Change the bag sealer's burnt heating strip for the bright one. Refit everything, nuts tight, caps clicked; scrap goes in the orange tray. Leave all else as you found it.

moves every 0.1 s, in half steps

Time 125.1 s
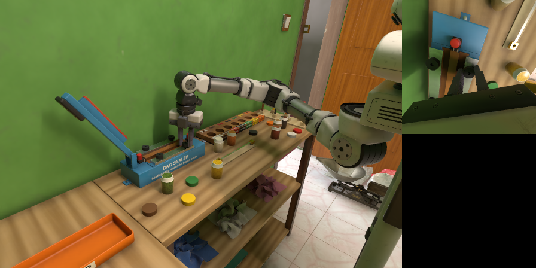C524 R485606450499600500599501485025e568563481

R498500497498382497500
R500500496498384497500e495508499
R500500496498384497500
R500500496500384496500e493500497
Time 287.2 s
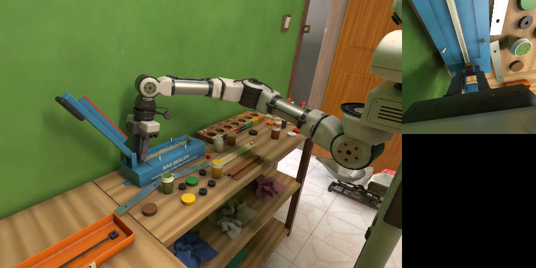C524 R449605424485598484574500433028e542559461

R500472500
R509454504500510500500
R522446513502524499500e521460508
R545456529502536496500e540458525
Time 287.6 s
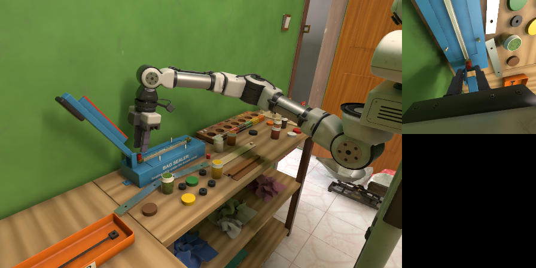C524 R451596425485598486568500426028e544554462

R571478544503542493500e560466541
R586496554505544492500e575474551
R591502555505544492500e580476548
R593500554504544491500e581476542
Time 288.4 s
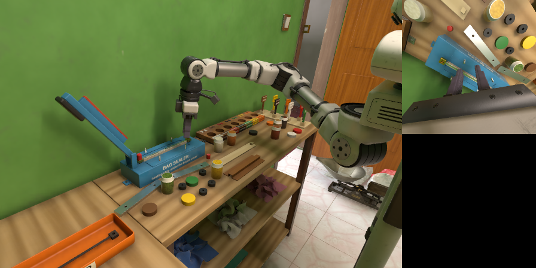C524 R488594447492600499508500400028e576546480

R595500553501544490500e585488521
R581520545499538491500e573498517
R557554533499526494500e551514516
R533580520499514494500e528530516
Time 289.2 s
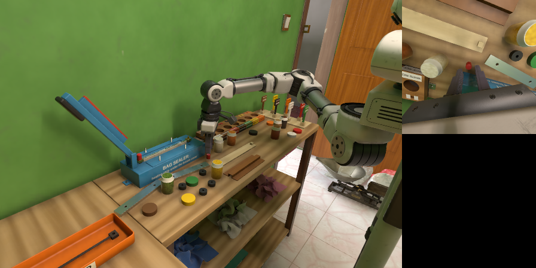C524 R507616458500600500478500402028e593554486

R500514500
R500504500
hold
hold
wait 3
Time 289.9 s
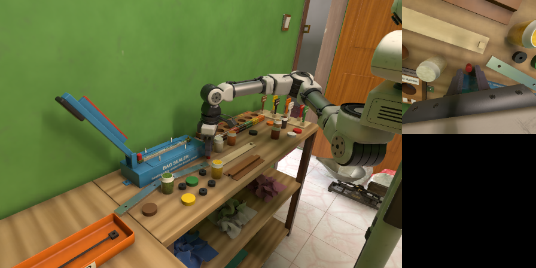C524 R507618458499600500478500402028e593555486

R500510500
R500520500
R500524500
R500522500
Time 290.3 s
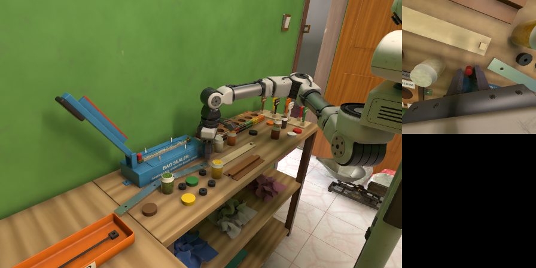C524 R507622458499600500478500402028e592556487

R502514499
hold
hold
R498498501500500500480
hold
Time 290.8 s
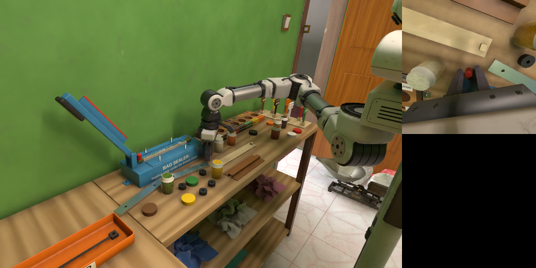C524 R507623458499600500478500402028e592557487

R500500500
hold
hold
hold
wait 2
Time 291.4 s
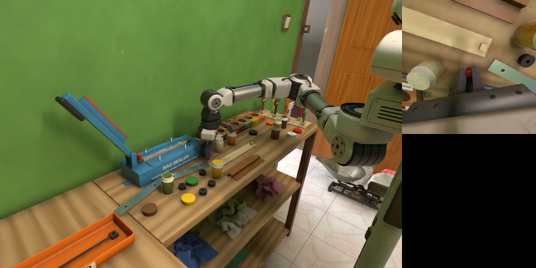C524 R507623458499600500479500402015e592557487

R500476500500498500500
R500450500500494500500
R496422500500488500500e502464492
R489406504499476498500e493458488
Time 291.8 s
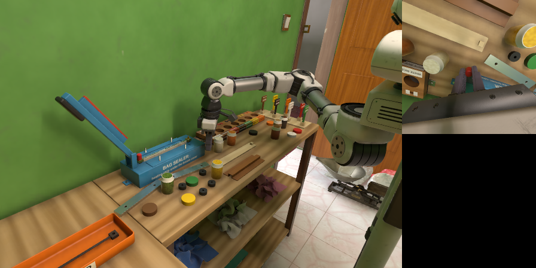C524 R507610458499600500486500401015e593553486

R465416512499444498500e469478488
R439442523499412498500e444502489
R423474527501396497500e430518488
R423496527502398499500e429524487
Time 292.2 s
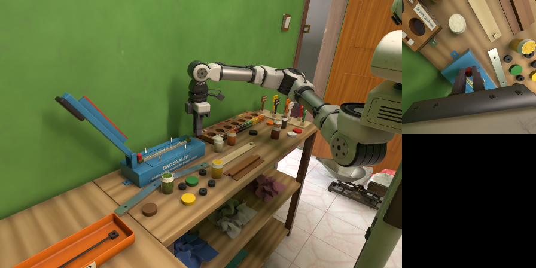C524 R493599463500600499549499413015e582552483

R442512521500422500500e450524490
R466520513500452500500
R484516508501478502500
hold
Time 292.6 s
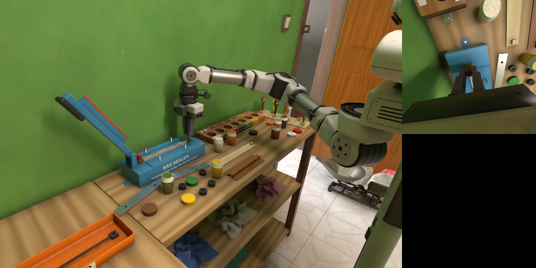C524 R487602465500600499573500432015e574556482

hold
hold
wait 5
R500508500
R501514502
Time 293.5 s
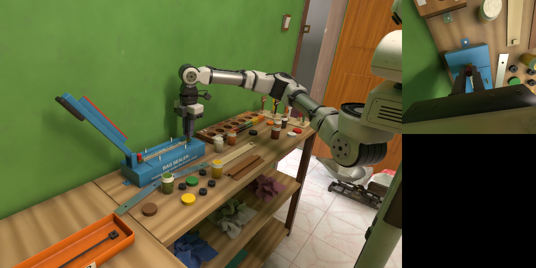C524 R487604466500600499573500432015e575557482

R501516502
R500514500
hold
hold
R500510500
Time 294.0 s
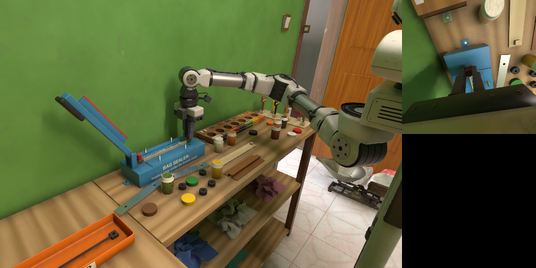C524 R487605466499600500573500432015e575558483

R500518500
R500524500
R500530500
R500530500
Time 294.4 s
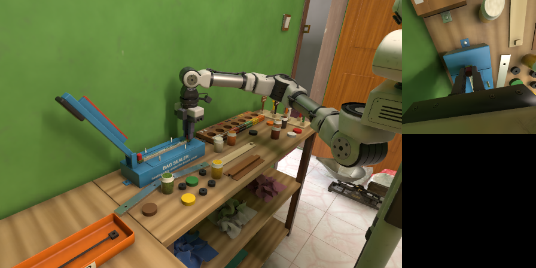C524 R487606466499600500573501432015e575559483

hold
hold
R500520500
R500512500
R500504500e499494498
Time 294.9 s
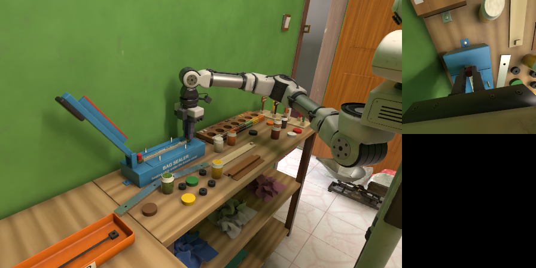C524 R487606466499600500573500432015e575559483

R500498500
R500496500
hold
hold
R500496500502500499513
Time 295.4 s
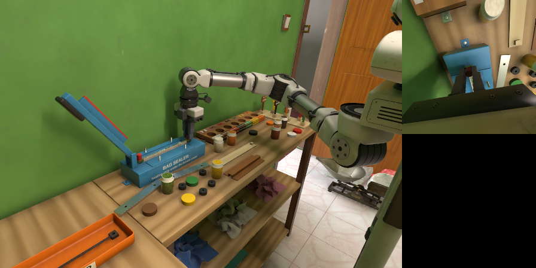C524 R487606466499600499573500432015e575558483

hold
hold
hold
hold
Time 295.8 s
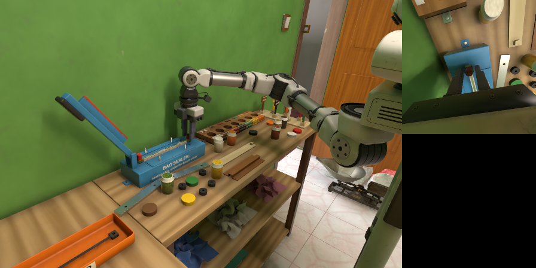C524 R487605466500600500573500432028e575557482

hold
R500488500
R500468500
R520460495
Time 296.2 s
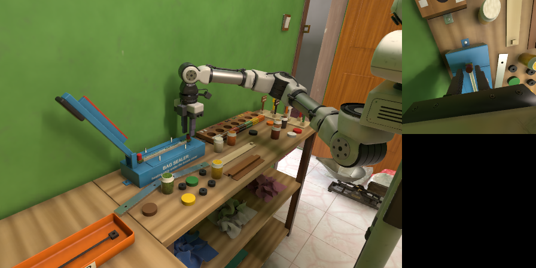C524 R487601465500600500573500432028e575556482

R555466486e547482512
R584478477e574484519
R601490474e588490519
R607498473e595498518
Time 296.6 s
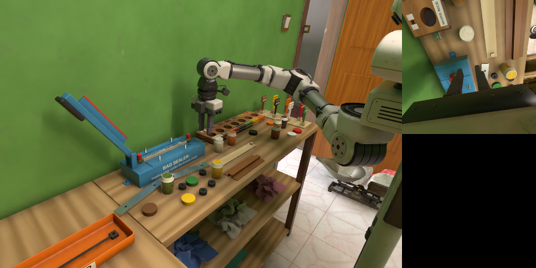C524 R506597461499600501573501432028e589553485

R609500472497500499500e596500512
R610502469e596504508
R610504469e594506502
R606514471e592514498
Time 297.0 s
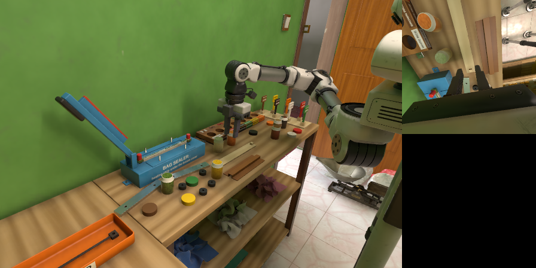C524 R530597454499600500573501432028e610553487

R598534474e588524496
R580560478e575538497
R553586487e551548500
R526586493e527546502
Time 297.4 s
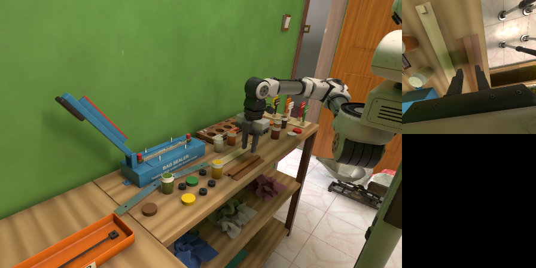C524 R544612450499600500573500432028e626561486

R510566497e511532503
R503540498
R500516500
R500504500
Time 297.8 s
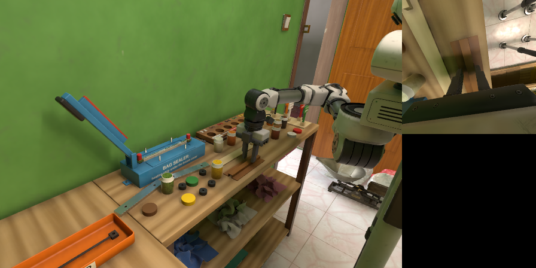C524 R545619450500600500573500432028e627566487

hold
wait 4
R491502485500498500500
R484506473
R487516478
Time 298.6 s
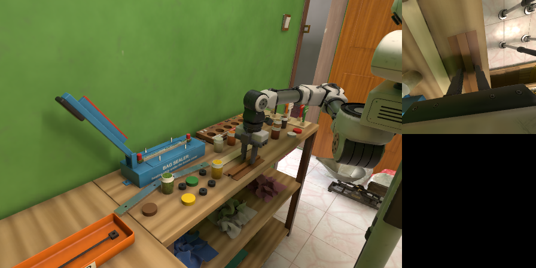C524 R543619447500600500574500432028e624566488

R494522490
R498514497
R499504498
hold
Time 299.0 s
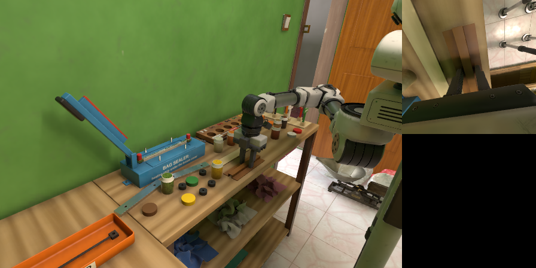C524 R542622446500600500574500432028e622567488

R500500500500500500486
hold
hold
hold
hold
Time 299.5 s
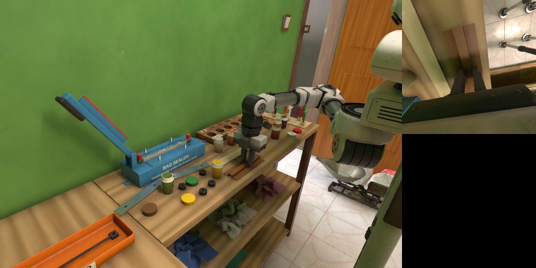C524 R542622446500600500574500432018e622567488

hold
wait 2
R500478500
R500452500
R500426500e501460495
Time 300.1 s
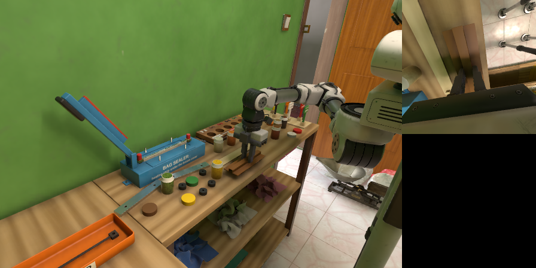C524 R543615446500600500574500432018e622565488

R500408500e498450492
R496398500e495448491
R487404501e483450491
R453440500
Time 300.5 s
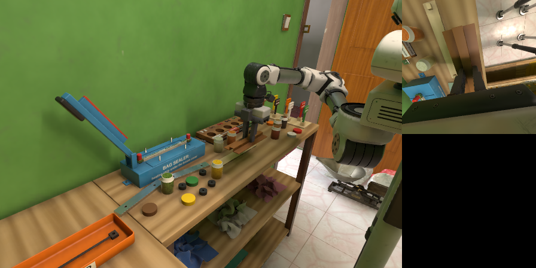C524 R540595446499600500574500432018e620554486

R416478499
R398498501
R395500500e404484495
R395500500e405486489
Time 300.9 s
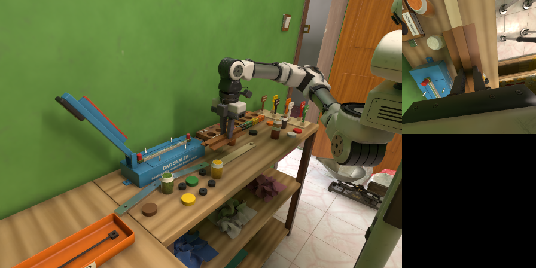C524 R519593446501600499574499433018e600550486

R393502501e405494485
R393502501e407498481
R394500503e410496475
R396500502
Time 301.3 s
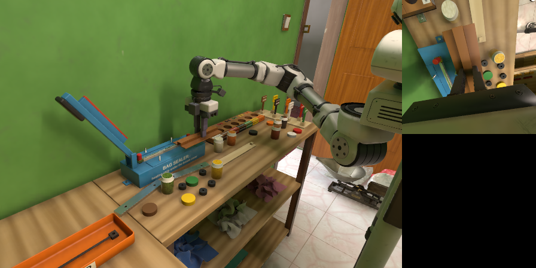C524 R496593446501600499574499433018e580548482

R395502500
R393502501
R399506502
R422526502e438512467
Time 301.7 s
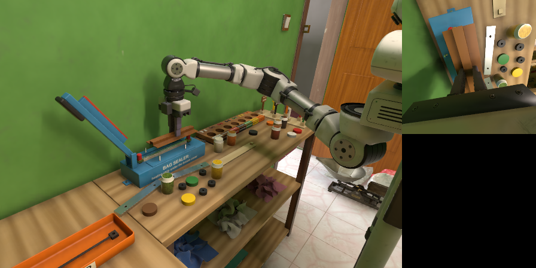C524 R474594446501600499574499433018e560550473

R449548500
R475550501
R492542502
R499534503
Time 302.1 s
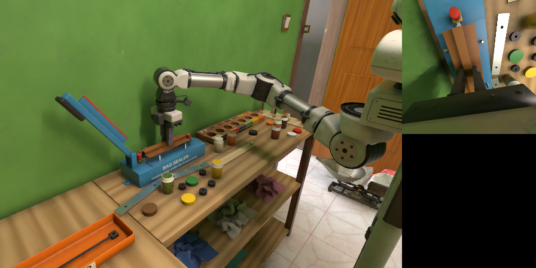C524 R469603446500600499574499432018e555555471

R500528500
R500518500
hold
hold
hold
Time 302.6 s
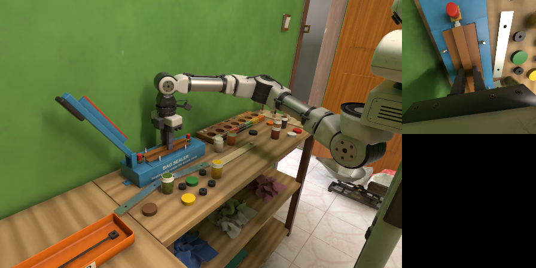C524 R469607446500600499574499432018e555557472

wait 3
R501500502501502502500
R501502502
R501508502500500500500
R500514500e500500500
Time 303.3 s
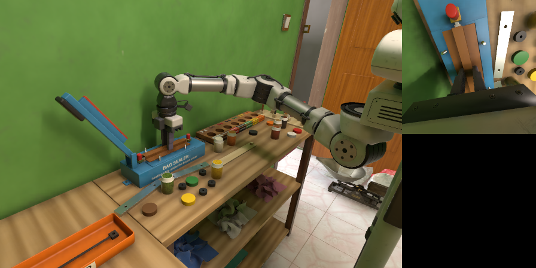C524 R469608446499600500573500432018e555558472

R500510500
hold
hold
R500504500500500500510
hold
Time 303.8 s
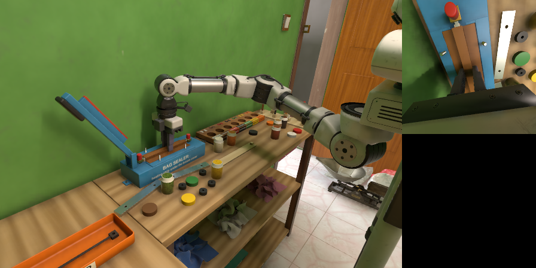C524 R469609446500600500573500432018e555557472

hold
hold
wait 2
R499490498
R499470494
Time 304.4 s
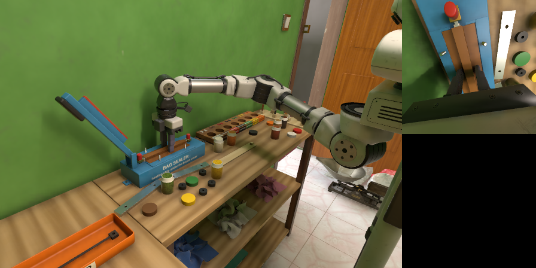C524 R469609446500600499573500432028e555557472

R491462470501496502506
R480472432502494503500
R472488407502492503500e456486461
R469496397502492503500e452486454
